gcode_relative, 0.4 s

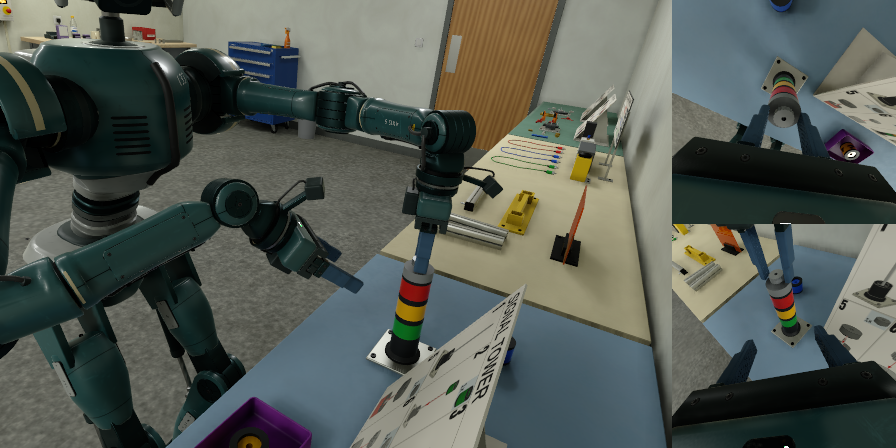R 516 -20 197, 55 61 -57, 74 -68 -1, 81. L 612 78 204, -1 0 -100, 27 -96 0, 41. Base. Camera 753 -576 549, -38 83 -42, 89 46 10

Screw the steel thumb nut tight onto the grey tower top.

T2 G91 G1 X0.4 Y7.3 Z32.1 A-1.9 B-0.5 C-0.1 S48.8
